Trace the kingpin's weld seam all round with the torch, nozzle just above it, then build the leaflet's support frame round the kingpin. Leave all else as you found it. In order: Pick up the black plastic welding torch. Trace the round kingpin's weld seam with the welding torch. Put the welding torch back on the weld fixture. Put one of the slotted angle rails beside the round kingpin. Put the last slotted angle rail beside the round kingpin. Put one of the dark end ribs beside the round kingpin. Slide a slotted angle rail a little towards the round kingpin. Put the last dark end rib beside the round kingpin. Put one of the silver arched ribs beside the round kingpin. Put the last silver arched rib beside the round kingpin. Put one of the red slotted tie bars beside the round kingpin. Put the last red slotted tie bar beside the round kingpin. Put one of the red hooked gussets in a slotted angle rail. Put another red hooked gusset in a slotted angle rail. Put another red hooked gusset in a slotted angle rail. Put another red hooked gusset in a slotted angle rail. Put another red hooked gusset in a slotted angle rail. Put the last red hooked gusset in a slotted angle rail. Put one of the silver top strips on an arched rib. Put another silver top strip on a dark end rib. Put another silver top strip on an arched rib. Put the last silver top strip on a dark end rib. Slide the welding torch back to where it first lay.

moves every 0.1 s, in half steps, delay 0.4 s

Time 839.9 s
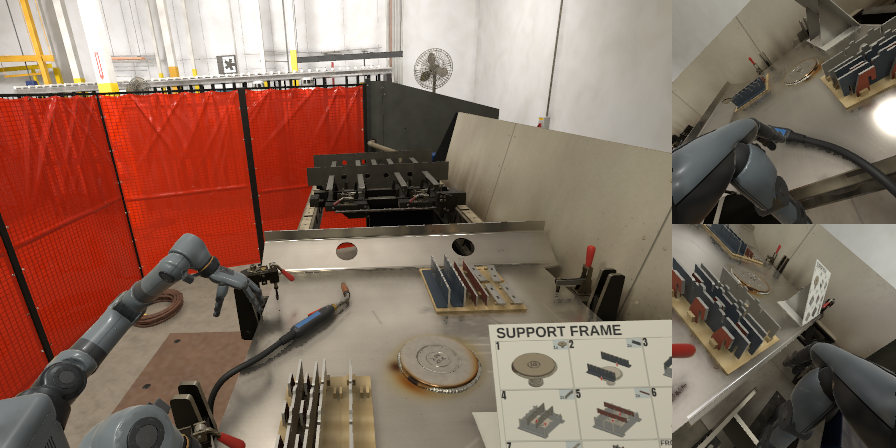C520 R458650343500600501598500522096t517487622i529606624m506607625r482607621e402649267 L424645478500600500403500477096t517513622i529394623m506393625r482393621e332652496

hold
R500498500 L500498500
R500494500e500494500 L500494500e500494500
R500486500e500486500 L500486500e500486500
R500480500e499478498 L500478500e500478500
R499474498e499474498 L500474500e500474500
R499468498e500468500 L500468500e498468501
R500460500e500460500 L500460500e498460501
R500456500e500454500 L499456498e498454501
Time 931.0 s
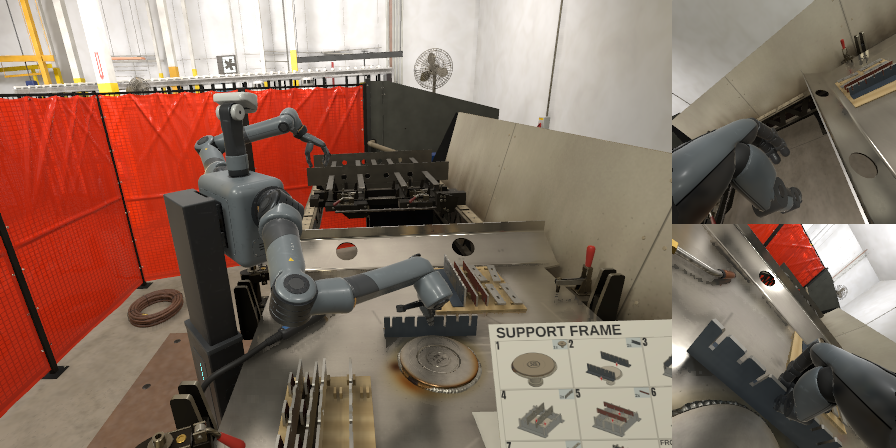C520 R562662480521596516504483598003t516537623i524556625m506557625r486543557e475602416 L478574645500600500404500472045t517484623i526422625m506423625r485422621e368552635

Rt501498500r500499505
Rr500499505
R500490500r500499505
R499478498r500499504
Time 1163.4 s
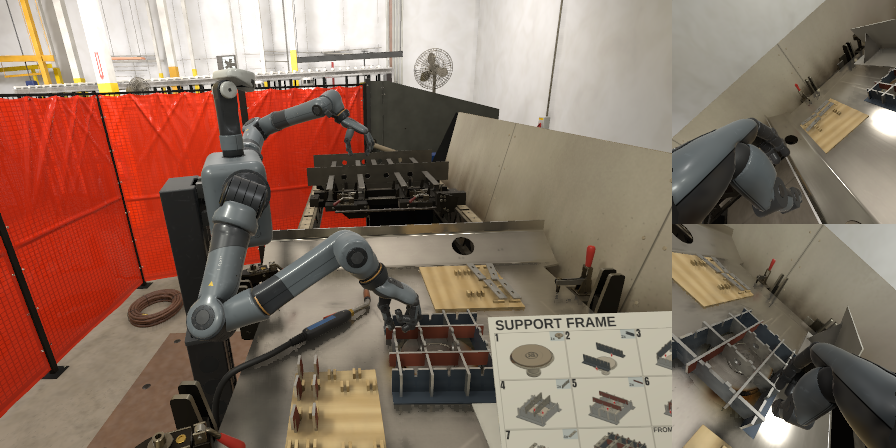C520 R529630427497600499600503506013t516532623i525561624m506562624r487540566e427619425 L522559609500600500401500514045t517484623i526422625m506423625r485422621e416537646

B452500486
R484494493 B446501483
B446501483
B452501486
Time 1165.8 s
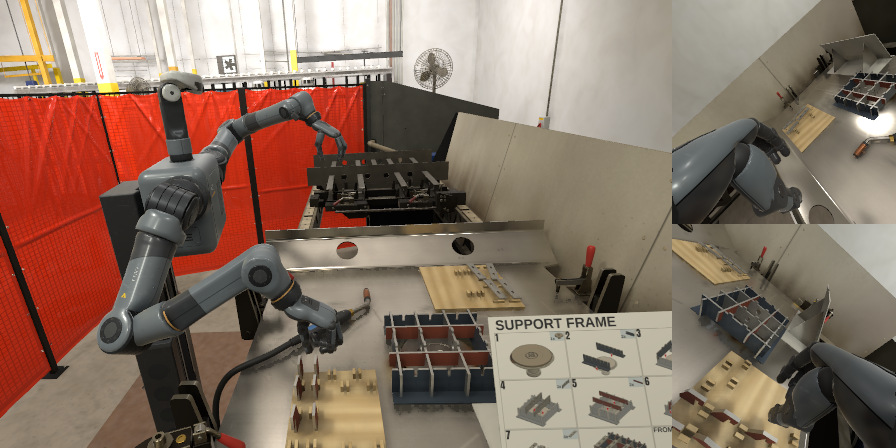C520 R486630411497600499600503497031t516517626i526580628m506549610r487540566e383619417 L494559593500600500402500522045t517484623i526422625m506423625r485422621e393537638

hold
R495502497t500504502i500495501m500500499
R488510489t500510502i499488501
R476520481502500499500t500512502
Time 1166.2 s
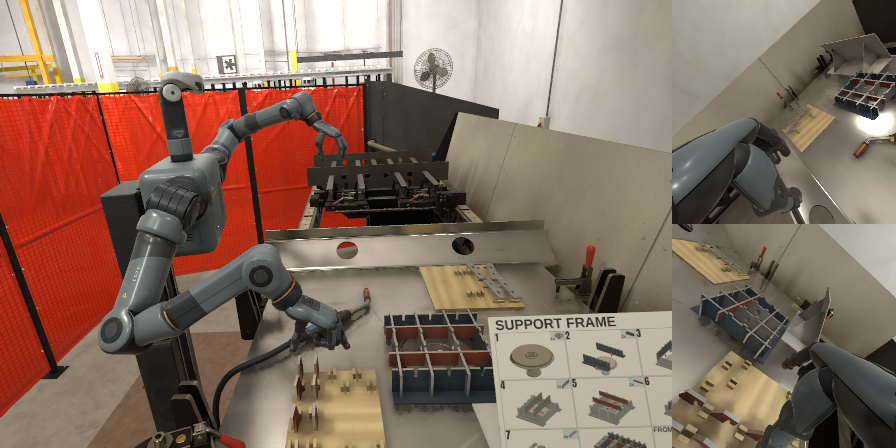C520 R486630411497600499600503497069t517488622i529603625m506544577r487540566e383619417 L494559593500600500402500522045t517484623i526422625m506423625r485422621e393537638

R464528473t500512501i499489500
R455534465500500497500i499489500
R447540459500500497500i499489500
R448546460500500497500t499504498i499489499
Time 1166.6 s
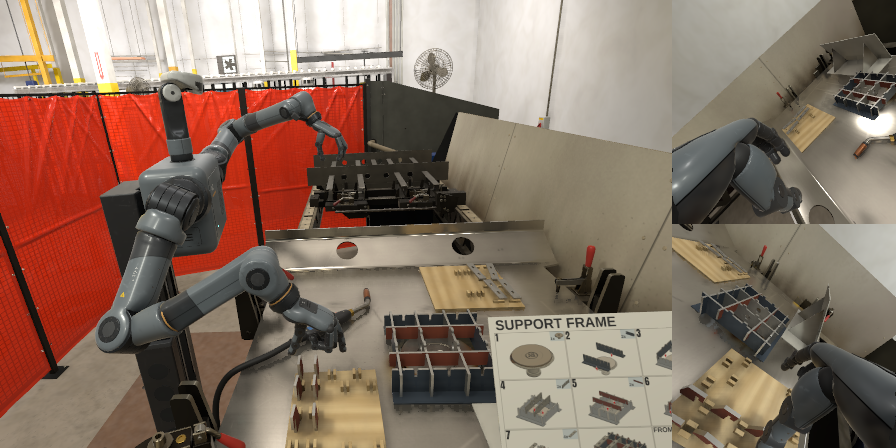C520 R485631410497600499600503497061t517492623i528595625m506544575r487540566e382619417 L494559593500600500402500522045t517484623i526422625m506423625r485422621e393537638

R460550468t499508499i499489500
R475550479502502499500t500510500i499488500
R488544492t500511500i499489500
R496530498500500500500t500510500i499488500
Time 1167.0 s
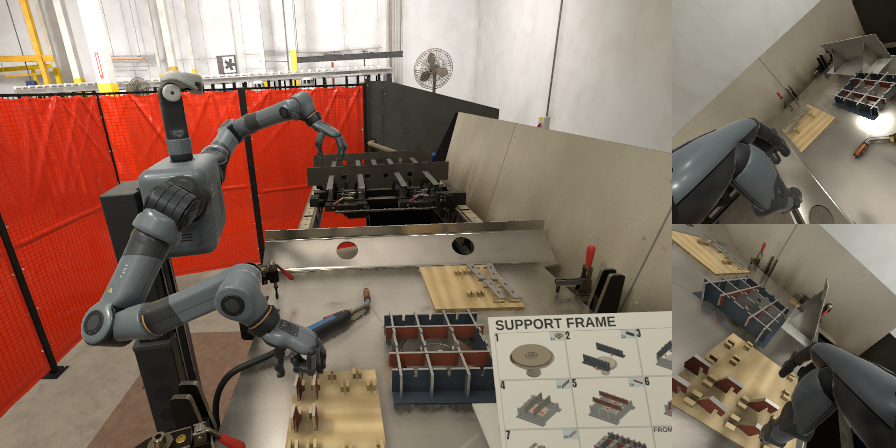C520 R475639401499600500600501497044t517503624i527582625m506544575r487540566e371618423 L494559593500600500402500522045t517484623i526422625m506423625r485422621e393537638

Rt500509500i500495500
Rt500509500i499495500
R500500500t500510500
Rt500505500i500498500
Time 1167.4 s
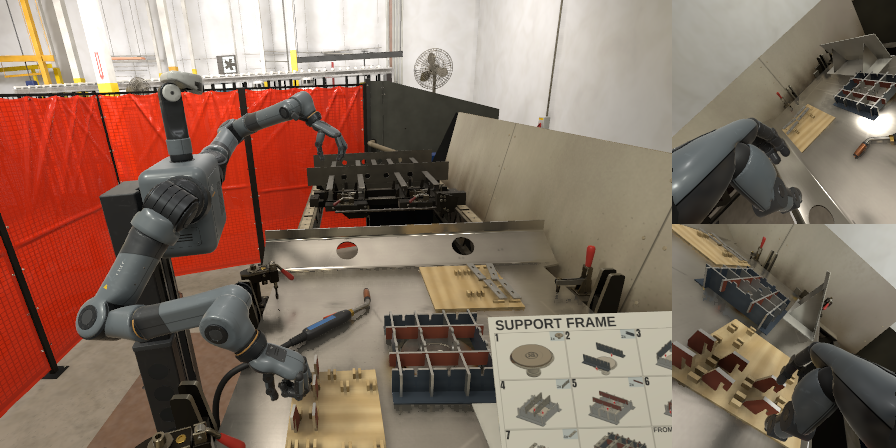C520 R470648398500600501600500497025t517514624i525568625m506544575r487540566e365617428 L494559593500600500402500522045t517484623i526422625m506423625r485422621e393537638

Rt503500500m500500499
Rt506506500
hold
hold
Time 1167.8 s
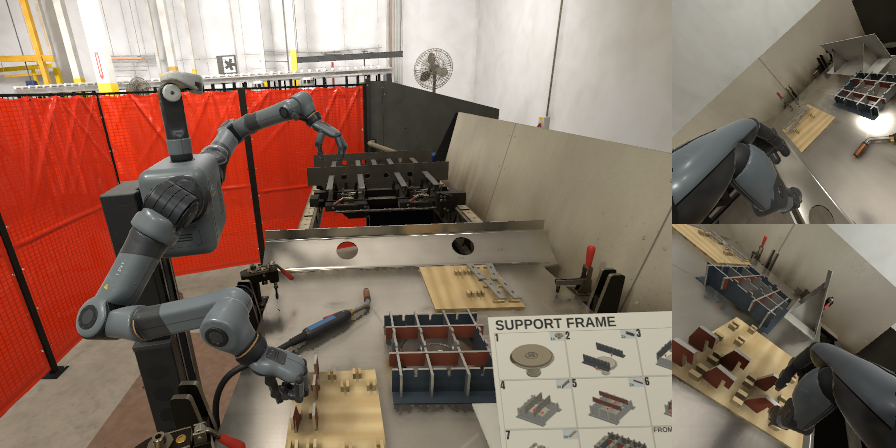C520 R470649398500600500600500497011t517525624i525562625m506544575r487540566e365617428 L494559593500600500402500522045t517484623i526422625m506423625r485422621e393537638

Rt501503500
hold
hold
hold
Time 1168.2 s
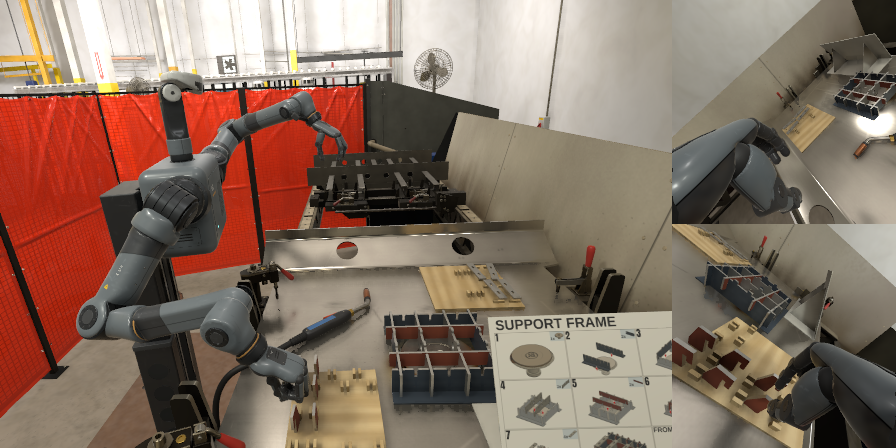C520 R470649398500600500600500497006t522530624i525562625m506544574r487540566e365617428 L494559593500600500402500522045t517484623i526422625m506423625r485422621e393537638

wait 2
R502516499
R503532500497500500500
R503536500
R501532502
R500530500
R501526502
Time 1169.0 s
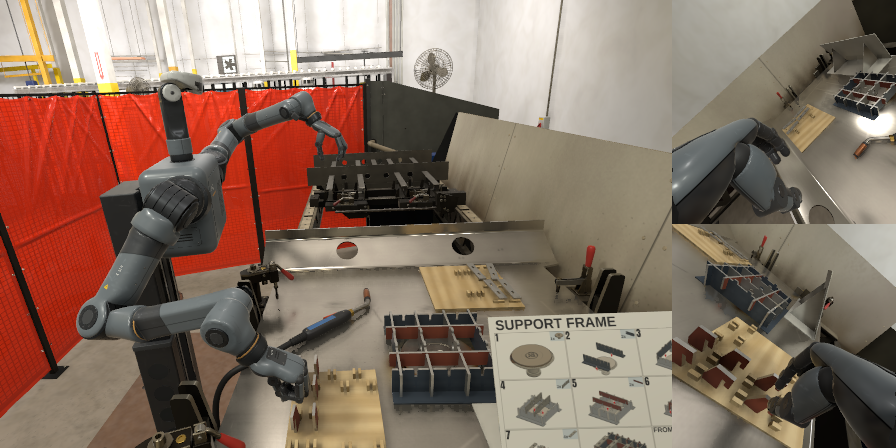C520 R470650397500600500600500497004t523532624i525562625m506544574r487540566e365617429 L494559593500600500402500522045t517484623i526422625m506423625r485422621e393537638

R500516500
R500504500
hold
hold
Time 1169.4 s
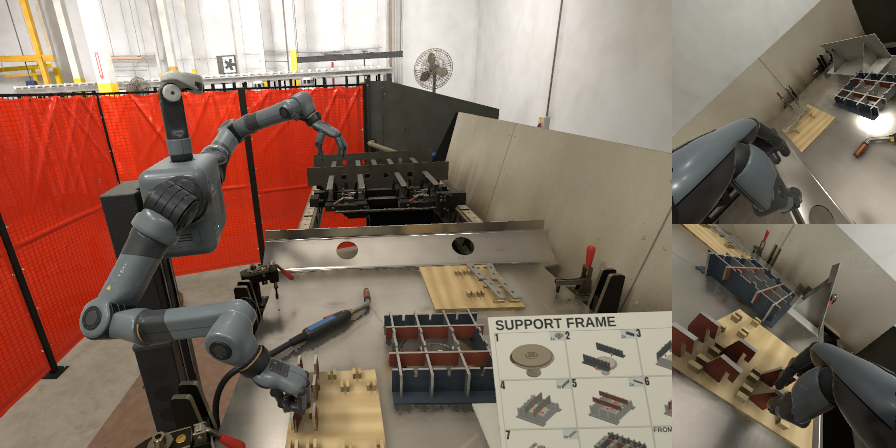C520 R470658397500600499600500497004t523532624i525562625m506544574r487540566e365619431 L494559593500600500402500522045t517484623i526422625m506423625r485422621e393537638

Rt501510497i500495498
Rt501511497
Rt501510497i500495498
Rt501508497i500495498
Rt500509497
Rt500510496
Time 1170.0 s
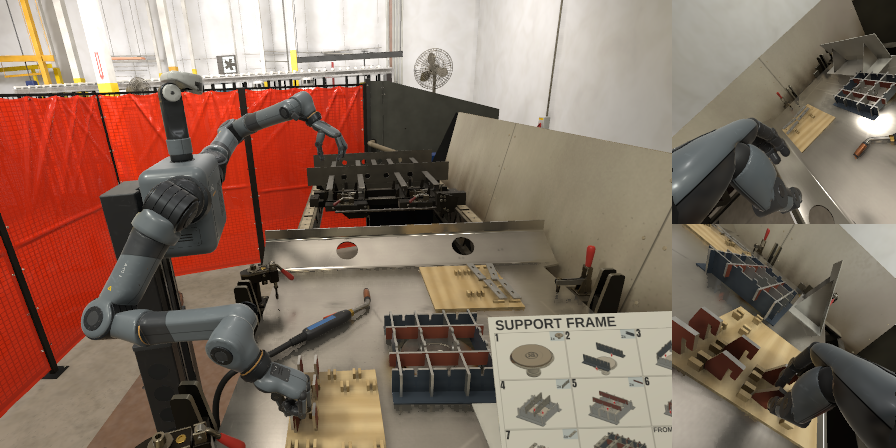C520 R470660397500600499600500497002t523534623i525561625m506544574r487540566e365619431 L494559593500600500402500522045t517484623i526422625m506423625r485422621e393537638

hold
Rt501508497
hold
hold
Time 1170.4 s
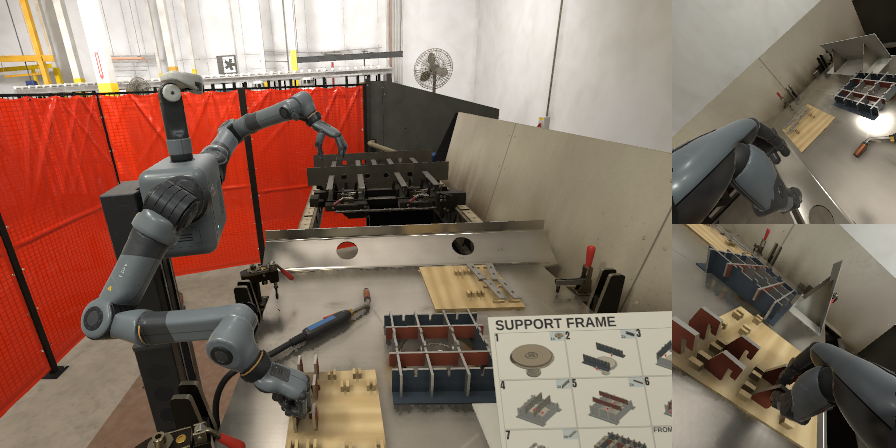C520 R470660397500600499600500497000t523541621i525559624m506544574r487540566e365619431 L494559593500600500402500522045t517484623i526422625m506423625r485422621e393537638

R499482498
R499462498
R499444498
R499432498500502500500
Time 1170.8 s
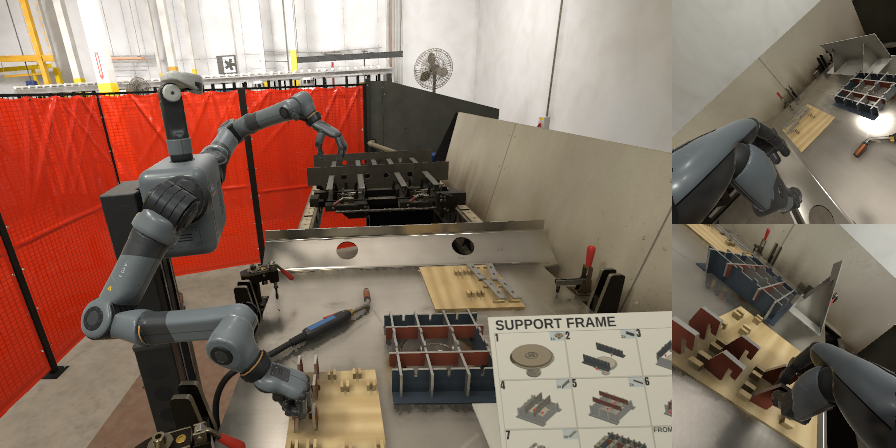C520 R470660397500600499600500497000t522542621i525560624m506544574r487540566e365619431 L494559593500600500402500522045t517484623i526422625m506423625r485422621e393537638

R499422498e506494482
R504424505
R528440524
R556460545
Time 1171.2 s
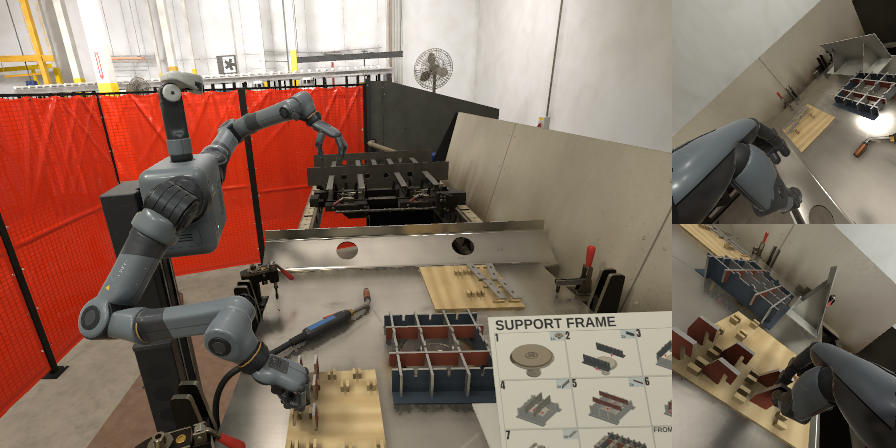C520 R470653397500600499600500497000t523542621i525560624m506544574r487540566e365618429 L494559593500600500402500522045t517484623i526422625m506423625r485422621e393537638

R573480562
R583492571
R586498574
R584500575
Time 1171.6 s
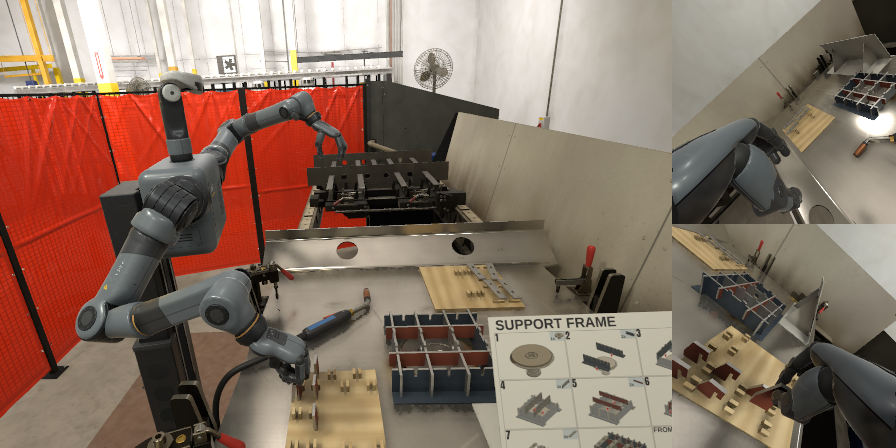C520 R473638399501600499600499496000t523542621i525560624m506544574r487540566e368617425 L494559593500600500402500522045t517484623i526422625m506423625r485422621e393537638

R583500574498500501500
R583498574
R583498574
R583500574
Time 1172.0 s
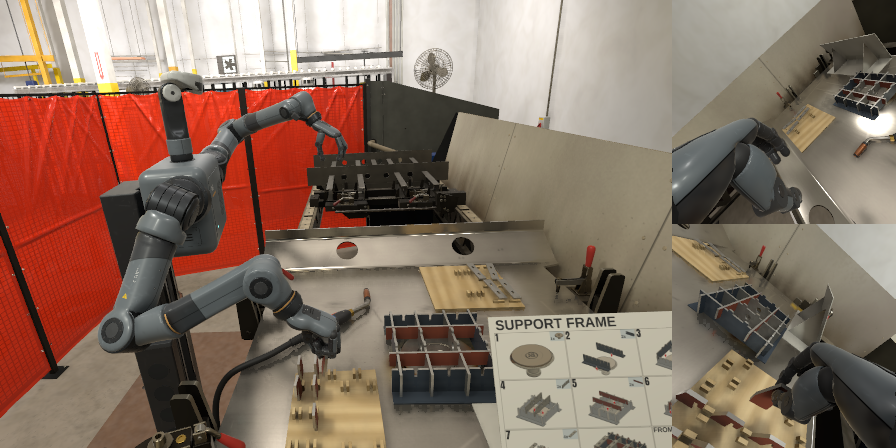C520 R489636414500600499600500496000t523542621i525560624m506544574r487540566e383621420 L494559593500600500402500522045t517484623i526422625m506423625r485422621e393537638

R583498574
R582498575499498498500
R582498575
R582500575
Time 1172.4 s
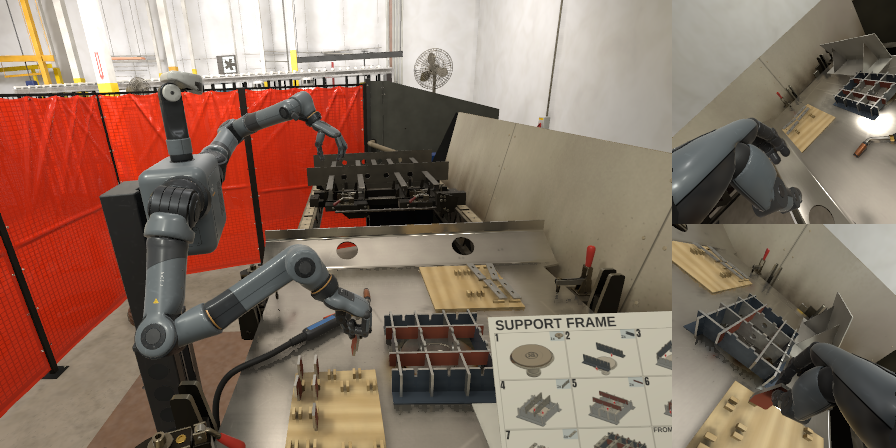C520 R507636430499600499600501496000t523542621i525560624m506544574r487540566e403624420 L494559593500600500402500522045t517484623i526422625m506423625r485422621e393537638

R583500574
R582500575
R582498575500500500500
R580498574
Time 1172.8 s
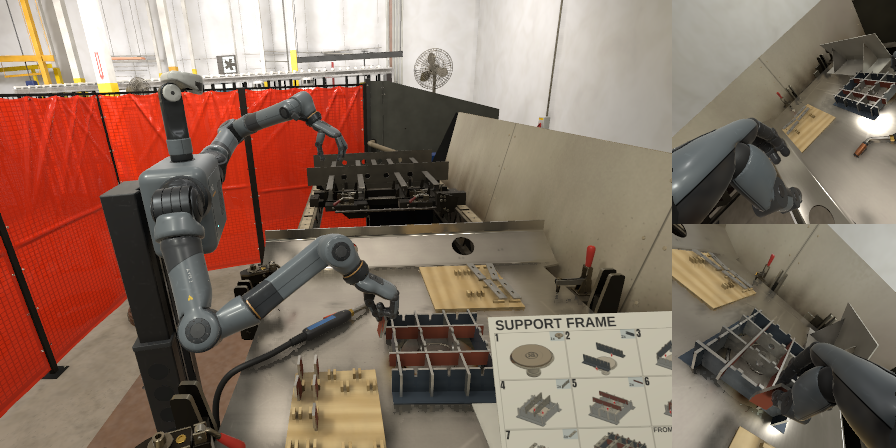C520 R525637445499600498600501496000t523542621i525560624m506544574r487540566e423624425 L494559593500600500402500522045t517484623i526422625m506423625r485422621e393537638

R582498572
R580500574
R571502566
R559508555499498498500
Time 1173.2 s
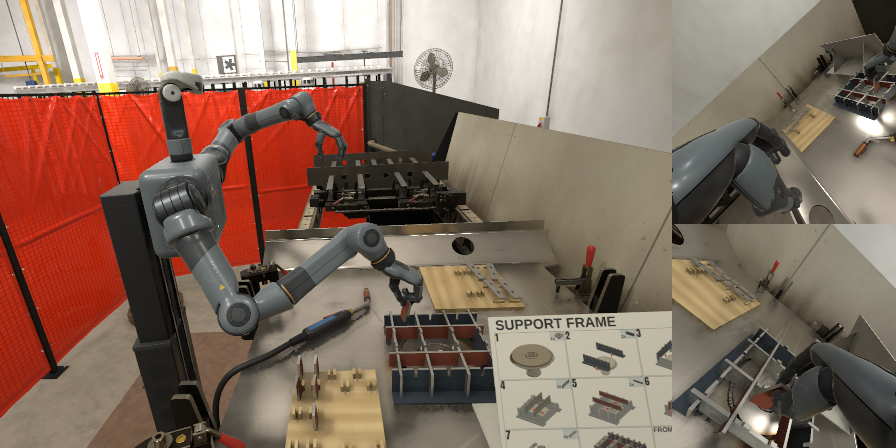C520 R543637461498600499600502496000t523542621i525560624m506544574r487540566e442621435 L494559593500600500402500522045t517484623i526422625m506423625r485422621e393537638

R538520536
R520528517
R505522506
hold
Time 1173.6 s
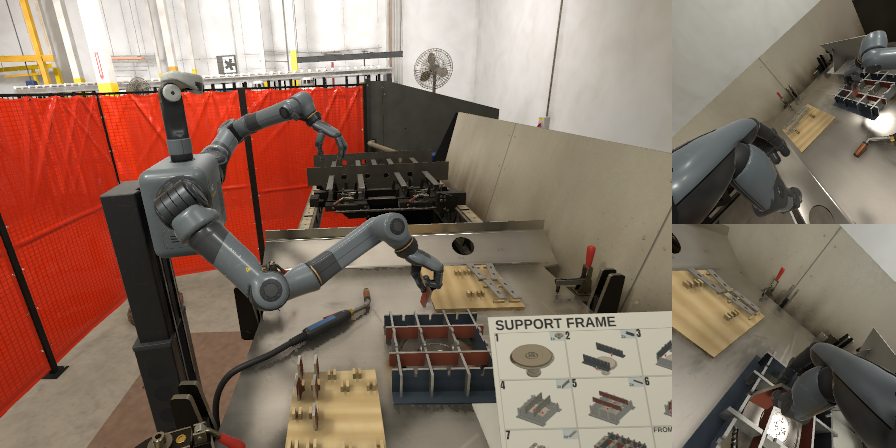C520 R560638476497600499600502495000t523542621i525560624m506544574r487540566e457613447 L494559593500600500402500522045t517484623i526422625m506423625r485422621e393537638

R497500497502500499500
hold
R498500501
R497502503500502497500
